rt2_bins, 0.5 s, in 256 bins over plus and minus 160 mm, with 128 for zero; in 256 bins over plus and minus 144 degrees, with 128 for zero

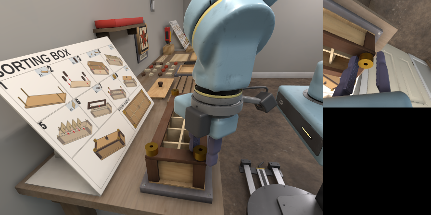R 430 340 86, 4 4 -100, -69 73 1, 32. Base. Camera 443 574 297, 23 -86 -46, -97 -22 -7

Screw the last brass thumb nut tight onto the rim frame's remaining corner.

0 126 116 128 126 129 184 141 128 128 128
